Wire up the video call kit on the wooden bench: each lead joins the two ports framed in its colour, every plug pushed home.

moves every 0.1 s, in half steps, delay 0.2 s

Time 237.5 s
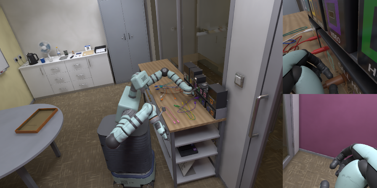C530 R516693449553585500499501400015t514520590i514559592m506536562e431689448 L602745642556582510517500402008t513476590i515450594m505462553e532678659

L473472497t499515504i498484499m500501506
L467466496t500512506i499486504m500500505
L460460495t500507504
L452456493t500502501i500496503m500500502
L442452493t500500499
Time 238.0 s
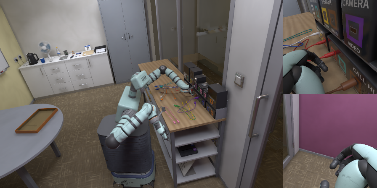C530 R516693449553585500499501400015t514520590i514559592m506536562e431689448 L595738641556582510517500402036t512494595i512428595m505464561e529672661

L432448495500502502500
L427442500500506502500
L430436517500518502500
L436434537500530502500
L443434552499538504500e412514604
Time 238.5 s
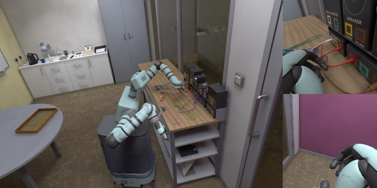C530 R516693449553585500499501400015t514520590i514559592m506536562e431689448 L578724640556582507513500401037t512495595i513426596m505464562e520661667

L450436560499544504500e406554617
L455436565501548504500e401580612
L458436567503548504500e401590592
L458434567502548502500
L459436563502546502500e411576545
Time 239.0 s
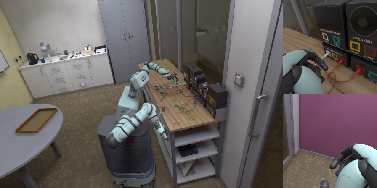C530 R516693449553585500499501400015t514520590i514559592m506536562e431689448 L563706654552584484473499404037t512495595i513426596m505464562e494669696

L465448551502536502500e434552527
L476464537502524502500e458526512
L489480516500512500500
hold
L498498500
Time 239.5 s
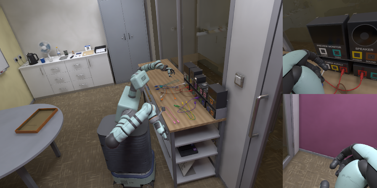C530 R516693449553585500499501400015t514520590i514559592m506536562e431689448 L555693667543585470442500418037t512495595i513426596m505464562e473687708

hold
hold
hold
L498496498
hold
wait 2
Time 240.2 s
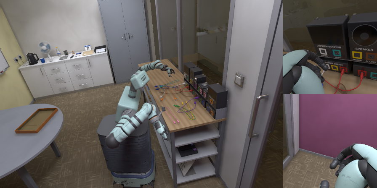C530 R516693449553585500499500400015t514520590i514559592m506536562e431689448 L554693667543585469442500418037t512495595i513426596m505464562e472687708

B500502500
B499507502
B497513504
B495521506
B493528509
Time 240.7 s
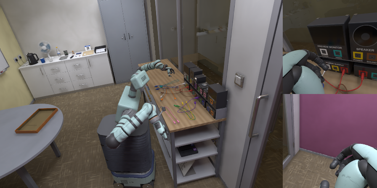C530 R517693451553585500499501400015t514520590i514559592m506536562e432689449 L554693668543585470443500418037t512495595i513426596m505464562e472687709

B492535511
B491541512
B490547514
B488551516
B487555517
